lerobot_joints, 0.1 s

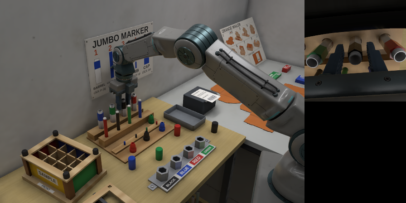R joints 6 57 -22 61 21 60 -10, 719 -189 75, 10 -3 -100, -30 -95 0, 38. Torso joints 511. Camera 204 667 652, 36 -79 -49, -91 -41 0
{"j1.pos": 5.6, "j2.pos": 56.9, "j3.pos": -21.7, "j4.pos": 61.2, "j5.pos": 21.3, "j6.pos": 59.7, "j7.pos": -9.6, "grip.pos": 34, "t1.pos": 511.3}

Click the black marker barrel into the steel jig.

{"j1.pos": 5.6, "j2.pos": 56.8, "j3.pos": -21.7, "j4.pos": 61.2, "j5.pos": 21.3, "j6.pos": 59.7, "j7.pos": -9.6, "grip.pos": 0, "t1.pos": 511.2}
